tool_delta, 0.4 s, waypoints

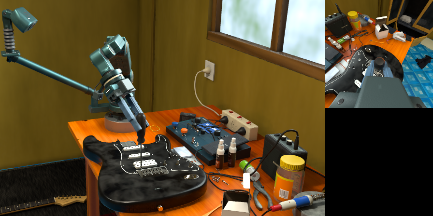R -46 446 1087, 55 73 -41, -60 1 -80, 23. Camera 1359, 1 34 94, 100 -3 0

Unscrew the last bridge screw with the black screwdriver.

R505501497469498534477
